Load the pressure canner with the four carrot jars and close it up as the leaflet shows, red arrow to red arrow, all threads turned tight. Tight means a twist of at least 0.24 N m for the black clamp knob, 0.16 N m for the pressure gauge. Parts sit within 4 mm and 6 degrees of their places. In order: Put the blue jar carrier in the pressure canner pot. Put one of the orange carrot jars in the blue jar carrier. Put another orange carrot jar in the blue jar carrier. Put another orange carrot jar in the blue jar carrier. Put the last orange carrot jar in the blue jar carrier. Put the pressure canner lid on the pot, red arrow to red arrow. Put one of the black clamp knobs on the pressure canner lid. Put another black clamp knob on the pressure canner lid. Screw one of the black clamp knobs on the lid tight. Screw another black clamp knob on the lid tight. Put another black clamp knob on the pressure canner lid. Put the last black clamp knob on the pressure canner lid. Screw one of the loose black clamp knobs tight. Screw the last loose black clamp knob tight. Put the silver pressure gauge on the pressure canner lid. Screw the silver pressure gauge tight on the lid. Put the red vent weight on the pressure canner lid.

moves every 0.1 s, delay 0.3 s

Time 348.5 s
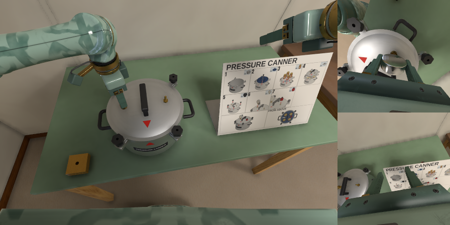C556 R568559345484568572597500522060e632542264 L461603332500600500461500592061e397547297 E500556

L502499498500552500500
L502499498500552500500
L501499498500552500500
L501499498500546500500e502513498
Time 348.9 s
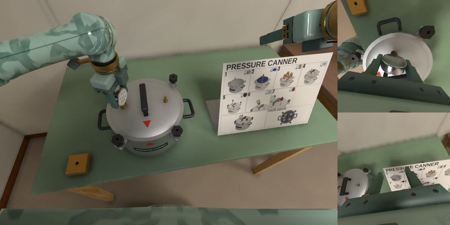C556 R568559345484568571597500522060e632542263 L461603332500600500537500593061e397552296 E500556

L501499497500537500500
L501499497500527499500
L501499497500520499500
L501499497500515499500
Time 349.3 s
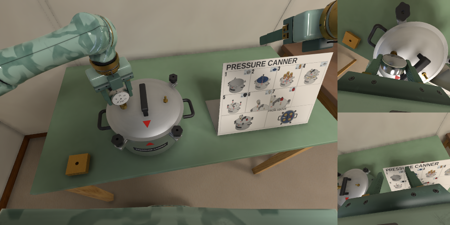C556 R568559345484568571597500522060e632542263 L461603332500600500588500547061e398556295 E500556

L501499497500511499500
L501499497500507499500
hold
hold
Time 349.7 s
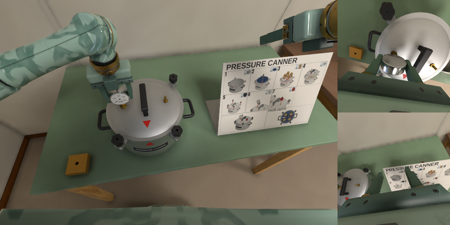C556 R568559345484568572597500522060e632542263 L461603332500600500598500522061e399559295 E500556

L500499499500500500500
hold
hold
hold
L500499499500500500517
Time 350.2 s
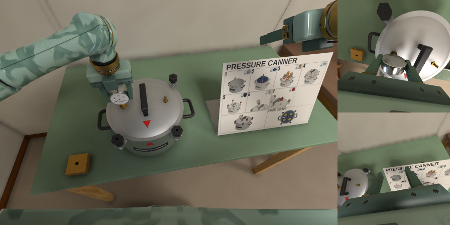C556 R568559345484568572597500522060e632542263 L461603332500600500598500518061e399559295 E500556

hold
hold
hold
L500496499
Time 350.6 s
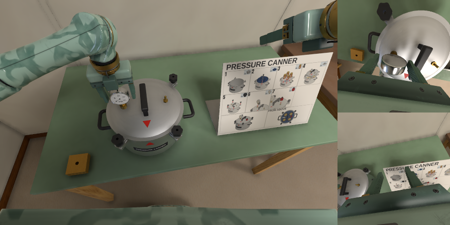C556 R568559345484568572597500522060e632542264 L461603332500600500598500518078e399559295 E500556

L500484498
L499470499501501499497
L493460502506504498500
L485458506511506497496
L479464510516509497500
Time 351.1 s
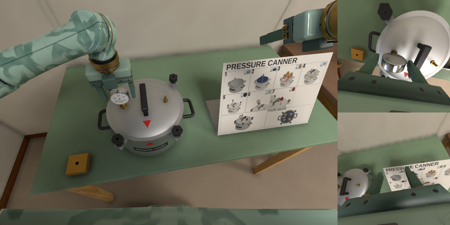C556 R568559345484568572597500522060e632542264 L461601332500600500598500518078e399557296 E500556

L476471512520510497496
L474473512521511498500
L474473512521510499497e477511475
L475473513522510499500
